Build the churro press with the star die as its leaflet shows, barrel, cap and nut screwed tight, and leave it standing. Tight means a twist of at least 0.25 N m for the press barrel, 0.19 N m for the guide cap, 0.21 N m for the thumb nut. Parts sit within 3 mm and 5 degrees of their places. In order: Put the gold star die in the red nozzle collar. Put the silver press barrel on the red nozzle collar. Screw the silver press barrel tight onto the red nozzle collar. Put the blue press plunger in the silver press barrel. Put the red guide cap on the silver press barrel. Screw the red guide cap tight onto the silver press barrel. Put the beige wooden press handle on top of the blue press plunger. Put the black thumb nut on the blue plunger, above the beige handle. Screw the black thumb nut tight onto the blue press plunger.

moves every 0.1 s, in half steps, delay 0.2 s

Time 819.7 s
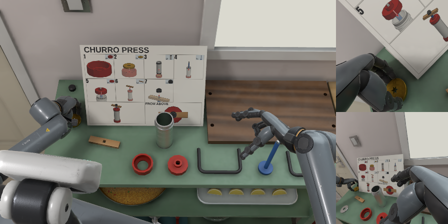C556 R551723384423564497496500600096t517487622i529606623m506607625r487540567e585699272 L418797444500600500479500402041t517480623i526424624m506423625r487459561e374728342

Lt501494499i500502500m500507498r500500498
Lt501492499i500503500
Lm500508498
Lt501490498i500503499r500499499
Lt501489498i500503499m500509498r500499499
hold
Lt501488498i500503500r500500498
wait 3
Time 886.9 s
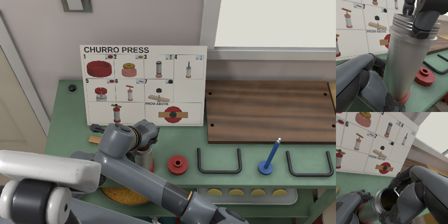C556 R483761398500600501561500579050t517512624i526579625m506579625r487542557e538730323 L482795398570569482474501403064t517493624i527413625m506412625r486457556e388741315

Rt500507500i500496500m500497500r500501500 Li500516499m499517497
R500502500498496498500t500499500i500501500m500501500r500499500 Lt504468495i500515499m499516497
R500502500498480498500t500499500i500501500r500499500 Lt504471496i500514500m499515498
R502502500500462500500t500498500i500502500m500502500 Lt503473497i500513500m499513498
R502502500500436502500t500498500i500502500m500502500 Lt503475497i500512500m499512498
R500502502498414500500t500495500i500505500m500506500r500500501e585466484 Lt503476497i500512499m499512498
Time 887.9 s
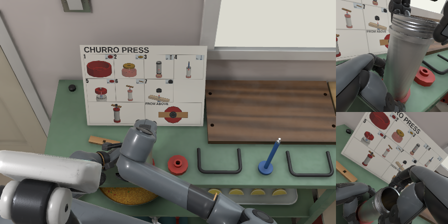C556 R483761398501600500492500600065t518505624i527587625m506587625r487541560e559721319 L482795398570569482474501403064t517493624i527413624m506412625r486457556e388740315

R500498502498400502500r500500504 Lt502477498i500511500m499512499
R501498504500402502500 Li500512500m499512499
R501498504498404502500
R500496502498406500500 Lt502475497i500512500m499513498
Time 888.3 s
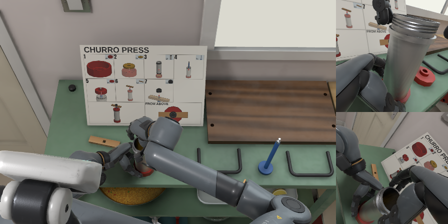C556 R483761398501600500426501567069t517504624i527589625m506589625r487540566e570704326 L482795398570569482474501403064t517493624i527413624m506412625r486457556e388741315

R498496502498404502500e468470552 Lt503474497i500513500m499513498
R496496501498400502500 Lt503470496i500515499m499515497
R496496501498400502500 Li500515499m499515497
R496498501498402500500 Lt503471496i500514499m499515497
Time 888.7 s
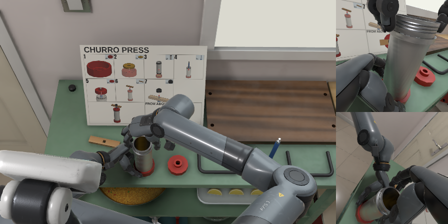C556 R483761398501600501400501502069t517504624i527589625m506589625r487540566e564696337 L482795398570569482474501403064t517493624i527413625m506412625r486457556e388740315

R496498499498400500500 L500502500t503472497i500513500m499514498
R498498498498400500500 Lt503473497i500512500m499513498
R498498500498414498500
R498498500498434498500e436482531 Lt503471496i500514499m499514498
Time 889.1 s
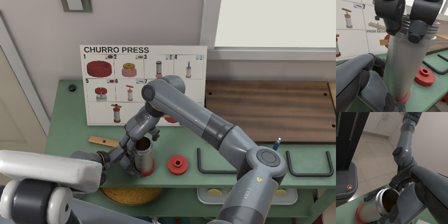C556 R483761398499600501425500434069t517504624i527589625m506589625r487540566e547695349 L482795398570569482474501403063t517493624i527414624m506413625r486457556e388741315

R500498500500460498500 Lt503470496i500514500m499514498
Li500514499m499514498
Lt503472497i500513500m499514498
R500500500500500500500 Lt502473497i500513500m499513498
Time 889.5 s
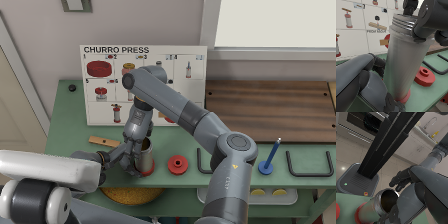C556 R483761398500600500458500409069t517504624i527589625m506589625r487540566e539692353 L482795398570569482474501403063t517493624i527414625m506412625r486457556e388741315

Rm500498500 Lt502474497i500512500m499513498
Rt500506500i500495500m500493500 Li500513500m499513498
R502500502500502500500t500511500i499490500m500488500 Lt503473497i500513500m499514498
R502500502500504500500i499490500m500488500 Li500513500m499514498
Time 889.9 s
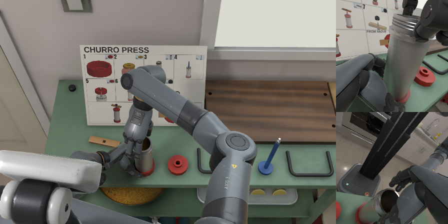C556 R483761398500600500458500409068t517504624i527589625m506588625r487540566e539692353 L482795398570569482474501403064t517493624i527413625m506412625r486457556e388741315

R502500502500508500500t500510500i499490500m500494500 Lt503472496i500514499m499514498
R500502502500520500500t501506499i500499499m500496498 Lt503471496i500514499m499514498
R500502502500534500500t502520497i500494499m500491497r500500497 Li500514499m499515498
R502500502500550500500t503531494i499489498m500485495 Li500513499m499514497
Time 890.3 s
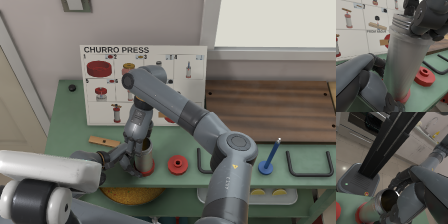C556 R483761398500600500453500412052t516511624i526579625m506580625r487540566e540693352 L482795398570569482474501403063t517493624i527414625m506412625r486457556e388740315

R502500500500564500500t503531494i499487498m500484496r500500497e558508472 Lt503473497i500513500m499514498
R500500500500570500500t503533492i499483497m500480495r500500497 Li500512500m499513498
R500500500500572502500r500500497 Lt503474497i500512500m499513498
R500500502500572502500r500500497 Li500512499m499513498
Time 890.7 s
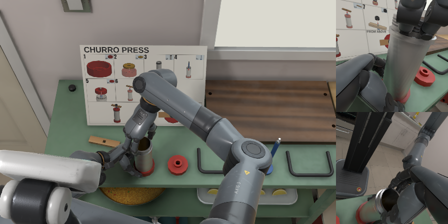C556 R483761398501600500422501437050t516514624i527579625m506580624r487540563e552695346 L482795398570569482474501403063t516493624i527414625m506412625r486457556e388740315

R502500502500572500500t505533492r500500497e558498458 Lt504473497i500513500m499514498
R502502502502572500500 Li500513500m499514498
R502502502502572500500t509532493i499485498r500501498 Lt504474497i500512500m499514498
R500500502500494500500 L500500500500500500500i500513499m499515497
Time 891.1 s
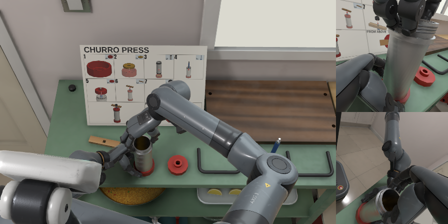C556 R483761398501600500401501486049t512514623i526578624m506580625r487540560e564695338 L482795398570569481474501404063t516492624i527414625m506412625r486457556e388740316

R500500502t514532493i499487498r500501498 Lt507475497i500510499m499517496
Li500510499m499517496
Li500510499m499516497
Rm500482495r500502499 Lt506474497i500510499m499515497
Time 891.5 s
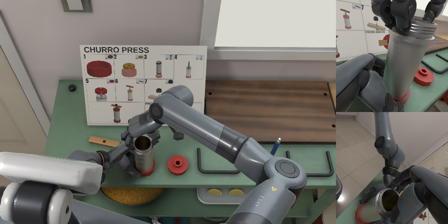C556 R483761399500600500401500489049t515513624i526578625m506579625r487541557e563695338 L482795398570569481472501404062t515492624i527416625m506411625r486457556e387740317

Rt506528494i499488498m500485496 Lt505478498i500508500m499513498
Rt503512499i499495500m500493499r500501500 Lt502491500i500503500m499506499
Rt500499500i500501500m500500501r500499501 Lt500501500i500499500m500499500
Rt500499500m500501500r500498501 Lt500501500i500499500
